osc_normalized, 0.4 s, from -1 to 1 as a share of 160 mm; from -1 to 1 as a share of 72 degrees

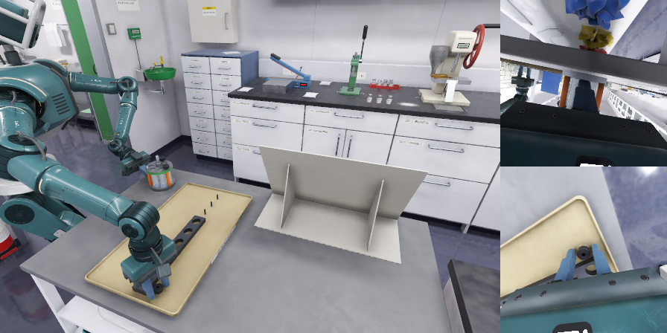R 340 -712 19, 0 0 -100, -86 -51 0, 31. L 376 -175 25, 53 -75 -39, 82 57 1, 0. Base. Camera 388 -1202 592, 33 81 -49, 92 -38 -2

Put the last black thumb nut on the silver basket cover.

[0.000, 0.000, 0.000, 0.000, 0.000, 0.000, 0.66, 0.000, 0.000, 0.000, 0.000, 0.000, 0.000, 0.99, 0.000, 0.000, 0.000]
